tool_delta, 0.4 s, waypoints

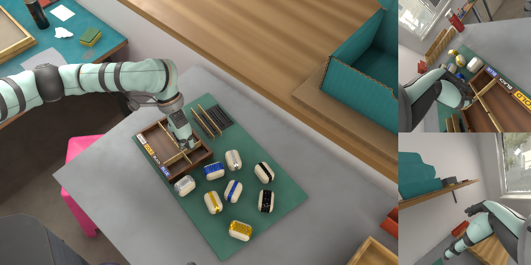R 8 463 90, 38 45 81, 92 -12 -37, 81, tips 13 -10 103, 18 89 104, 3 90 105. L -94 789 500, -7 99 11, -59 -12 79, 8, tips 12 -27 104, 19 -47 107, 4 -49 105. Base. Camera 863, -5 83 56, 100 6 0

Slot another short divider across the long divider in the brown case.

R500500500500500500500 L485508495503501471503t500500500i499495499m500499500 B500500500
